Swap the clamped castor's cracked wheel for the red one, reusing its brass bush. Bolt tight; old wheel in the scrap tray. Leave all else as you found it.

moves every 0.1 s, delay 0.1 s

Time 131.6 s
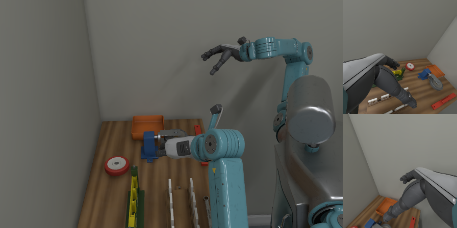C533 R536620522421562494483488598096t515488623i521606624m504606625e630620545 L509638419513564576598481500096t515512623i521394624m504394625e538656333

hold
R501498500 L501498500
R501493500e505492498 L501493500e501496503
R502486500e508483496 L502486500e502491505
R503480500500500501500e509476495 L502480500500500501500e504485505
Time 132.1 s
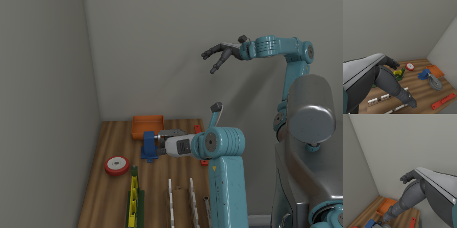C533 R537617522421561494483488598096t515488623i521606624m504606625e631616544 L509634420513564576598481499096t515512623i521394624m504394625e538654334

R502476500e509473494 L501476500e505481505
R500474500e507471493 L501474500e505478506
R500476500e506472494 L500475500e505479506
R500478500e505473496 L500478500e505480504
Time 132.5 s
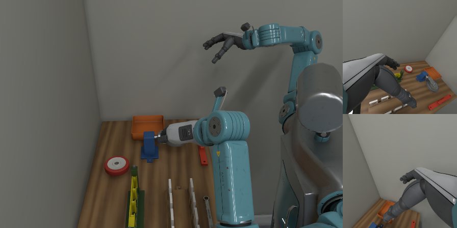C533 R537606522421561494483488598096t515488623i521606624m504606625e635604542 L510623419512564576598481499096t515512623i521394624m504394625e541644337

R500479500e505474497 L500479500e505481503
R500479500e505474496 L500479500e505481503
R500479500e504474496 L499480500e505481503
R500479500e504474497 L499480500e505480503
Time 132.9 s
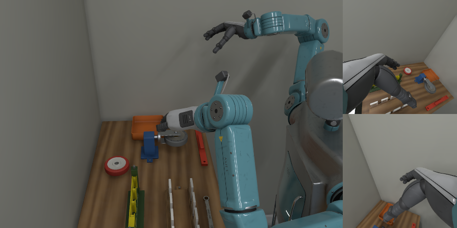C533 R537597522421561494483488598096t515488623i521606624m504606625e637593540 L510614419513564576598481499096t515512623i521394624m504394625e543636338

R499478500e504474496 L500478500e505479503
R499479500e503475496 L500479500e504480504
R499481500e503476497 L499481500e504482504
R499482500e503476497 L499481500e504482503
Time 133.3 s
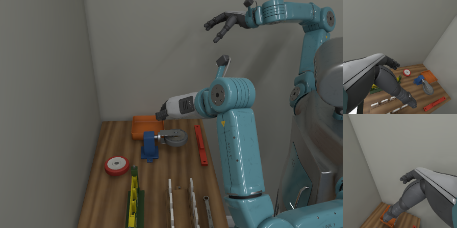C533 R537588522421561494483488598096t515488623i521606624m504606625e638582538 L510605419513564576598481499096t515512623i521394624m504394625e545627340

R500481500e503476497 L499481500e504482503
R499480500e502475496 L499481500e503482504
R498483500e502475497 L499483500e503484504
R499488500500500499500e502478498 L499488500500500499500e503488503
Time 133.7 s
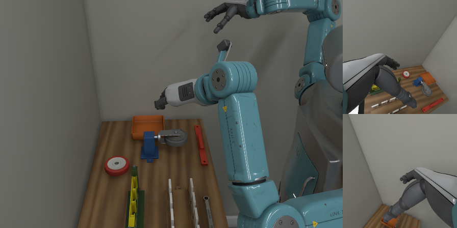C533 R537580522421561494483488598096t515488623i521606624m504606625e639571537 L509597419513564576598481500096t515512623i521394624m504394625e546620341

R499494500e501486498 L499494500e501495503
L499499500
hold
hold
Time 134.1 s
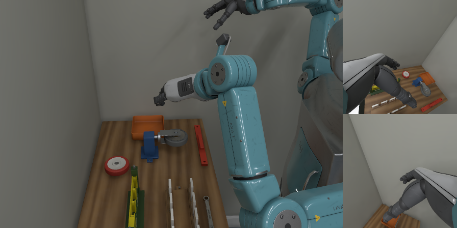C533 R536579522422562494483488598096t515488623i521606624m504606625e640568537 L509596419513564576598481500096t515512623i521394624m504394625e547619342

hold
hold
B502498494
B506495480
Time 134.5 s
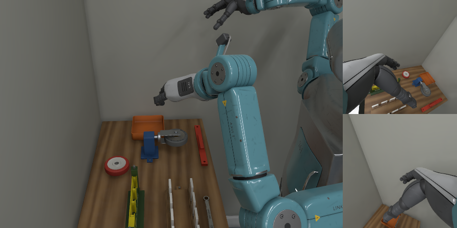C533 R537578523421562494484488598096t515488623i521606624m504606625e640568537 L509596420513564576598481499096t515512623i521394624m504394625e546619343

L499500502 B511490462
B515486449
B517484444
B515485448
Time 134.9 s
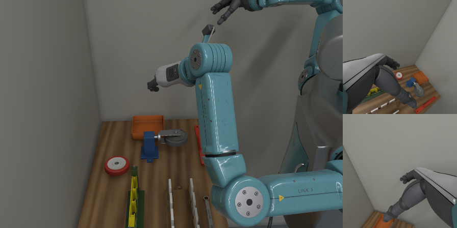C533 R546579542421562505498488599096t515488623i521606624m504606625e650568541 L503596445524564573597481485096t515512623i521394624m504394625e529619363

B512489460
B506494478
hold
hold
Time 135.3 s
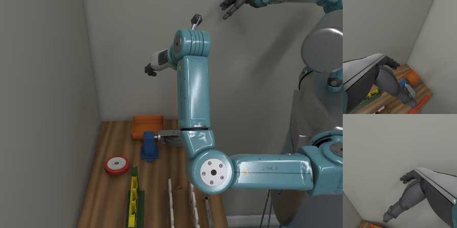C533 R552579553422562511506489599096t515488623i521606624m504606625e656568543 L502596459530564571595480477096t515512623i521394624m504394625e521619375

hold
hold
hold
hold
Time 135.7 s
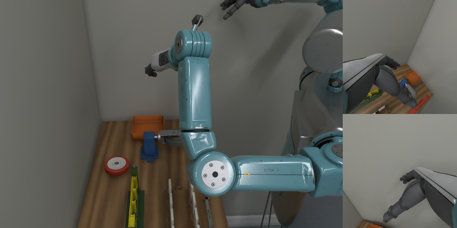C533 R552578552422562511505488599096t515488623i521606624m504606625e656568543 L502596458530564571596481478096t515512623i521394624m504394625e522619374

hold
hold
Li499500500m500507500
Li497500500m500533494
Li495500500m501555473
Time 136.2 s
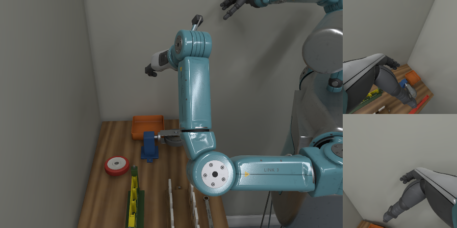C533 R552578552422562511505488599096t515488623i521606624m504606625e656568543 L502596458530564571596481478096t515512623i521394624m504399625e522619374

Li495500500m502550457
Lm502527461
hold
Lm500503492
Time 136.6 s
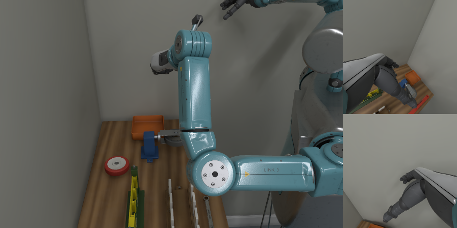C533 R552578552422562512505488599096t515488623i521606624m504606625e656568543 L502596458530564571596481478072t515512623i515395624m506455582e522619374

Lm500501494
Lm500500496
Ri499500500m500496500
Ri497500500m500476497
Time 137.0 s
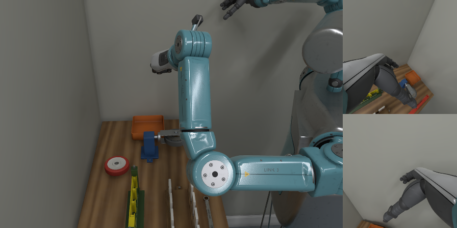C533 R552578552422562512505488599096t515488623i521606624m504606625e656568543 L502596458530564571596481478072t515512623i515395624m506457575e522619374

Ri496500500m501450480
Ri495500500m502446456
Rm502466457
Rm501488474
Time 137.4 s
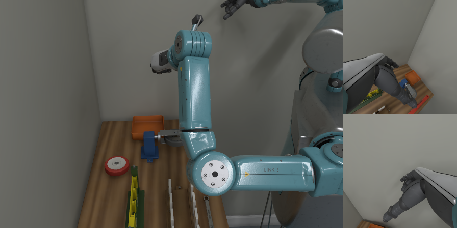C533 R552578552422562512505488599074t515488623i516605624m505549594e656568543 L502596458530564571596481478072t515512623i515395624m506457574e522619374

hold
Rm500499495
hold
hold
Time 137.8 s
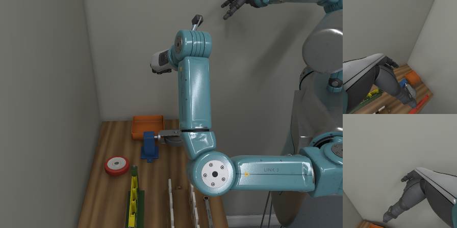C533 R552578552422562512505488599072t515488623i515605624m506544576e656568543 L502596458530564571596481478072t515512623i515395624m506457574e522619374

hold
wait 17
Ri500498501 L500501500i500502501
R500499500t500506502i500489502 L498506503499503502500t500494502i500511502
Rt500511501i500483499e497503505 L495512506497506504500t500489501i500517499
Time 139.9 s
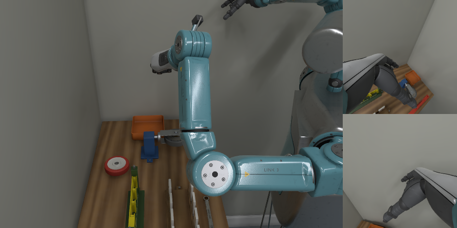C533 R552578552422562511505488599069t515489623i515602625m506544575e656568543 L502597458530565570595482476069t515511623i515398625m506457574e522619374

R500499500t500511501i500486497e496505508 L492519510496509506500t500489501i500514497
Rt500510499i500490490e496504507 L491524514495511508500t500490499i500510490
Rt500509495i501490484 L490528515494512509500t500491496i501510484
Rt500511489i501489487 L489530515493513510500t500489489i501510487
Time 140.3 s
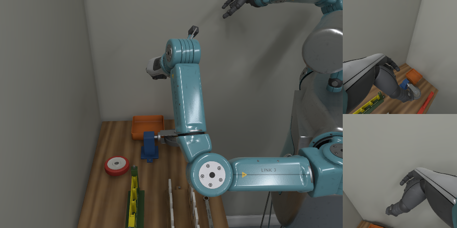C533 R552578552422562512505488599044t515504623i516582615m506544575e655569545 L498607463533573560592489463044t515496623i516418615m506457574e521623377

Rt500512484i501490493 L489530516494514510500t500488484i501510493
Rt500510487i501490498 L489530516494514510500t500490486i501510498
Rt501511492i501489499 L489530516493514510500t501489492i501511500
Rt501510497i501495500 L489530516493513510500t501490497i501511500
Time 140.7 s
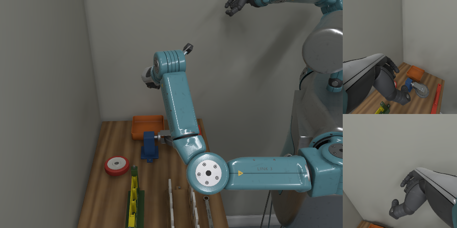C533 R552578552422562512505488599023t516518607i517568608m506544575e655569545 L494620469532583545583498445023t516482607i517431608m506457574e521627383

Rt502510499i501495500 L489531516494513510500t502489499i501505500
Rt501508500 L489531516494514510500t501492500i501505500
Rt501506500 L490531516493514510500t501494500
Rt499499499i500496499m500500499 L490530516493514510500t500498500i500502499
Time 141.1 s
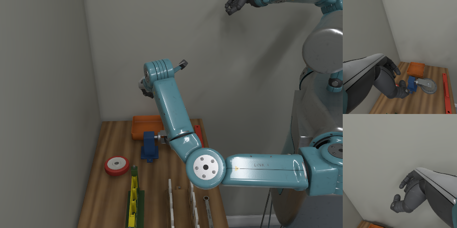C533 R552578552422562512506488599010t518529607i518564608m506544575e655569545 L489634476528591530570503429008t518471607i518439608m506457574e522630389

Rt500507496i502488495m500500497 L490530516494514510500t500497497i501508496m500500498
Rt500501500i499500500m501500500 L490531516494514510500t500501500i500500499m500499500
Rt501505498i501497498m500500499 L490531516493513511500t500498500i500501500m500500501
Rt500498502i499506503m500500502 L490530516493513511500t501491497i501506497m500500499
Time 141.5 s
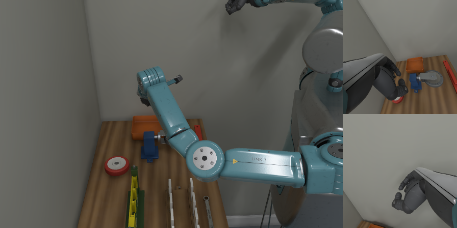C533 R552578552422562512506488599004t518532605i518559606m507543573e655569545 L484648482518597516553504415006t518469606i518441607m506456574e523631398

L490530516494514510500t500499500i500498501m500500501
Ri499504502 L490530515494514510500t500500501
L492528514494512509500m500500501
L494523512495510508500i499498501e506494520
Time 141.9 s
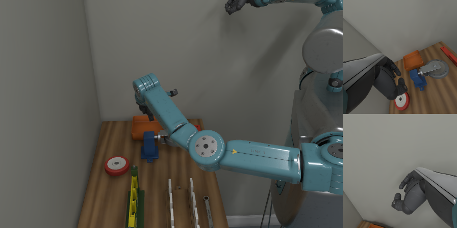C533 R552578552422562512506488599007t517531607i518563608m506543575e655569545 L480661488507600505535502406003t518466606i519440607m506456575e526631409

L495516508497507506500e504494513
L496509504498504504500e502495510
L498506503499503502500e502496507
L498504502499502501500e503496504
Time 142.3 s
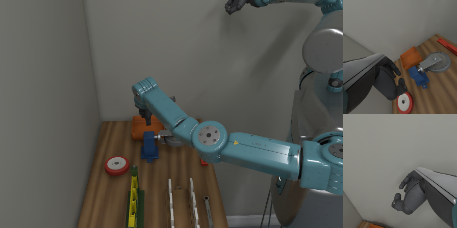C533 R552578552422562512505488599008t517531607i518563608m506543575e655569545 L478666491501600501527500404004t518466606i518439608m506456574e528628414

L499502501e502497501
L500500501e501498500
Le500499499
hold
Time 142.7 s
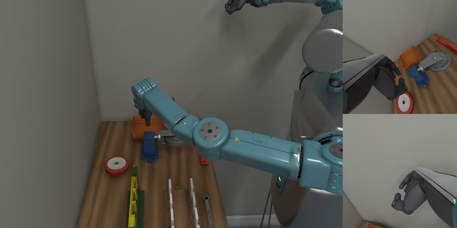C533 R552578552422562511505488599008t517531607i518563608m506543575e655570545 L478666491500600500526500404004t518466606i518439608m506456574e528627414

hold
hold
B500503497
B499510490
B498515485
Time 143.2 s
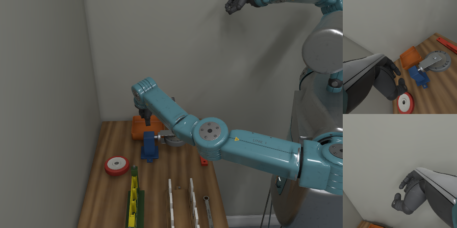C533 R553578552422562512506489599008t517531607i518563608m506543575e656570543 L478666491500600500526500403004t518466606i518439608m506456574e527627414

B499512488
hold
hold
hold
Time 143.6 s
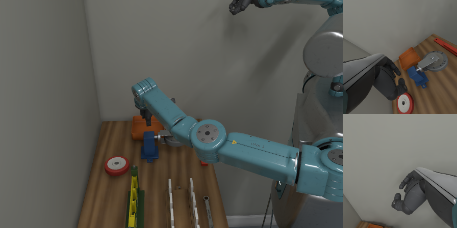C533 R555578549423562514509488599008t517531607i518563608m506543575e657570539 L478666491500600500523500403004t518466606i518439608m506456574e526627413

hold
hold
hold
hold
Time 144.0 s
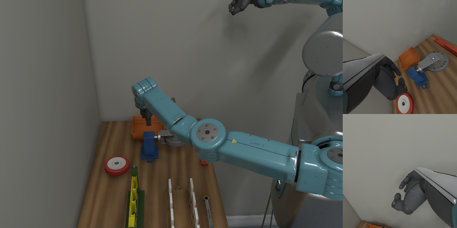C533 R555578549423562514509488599008t517531607i518563608m506543575e657570539 L478666491500600500523500403004t518466606i518439608m506456574e526627413

hold
hold
hold
R499503501498500501500
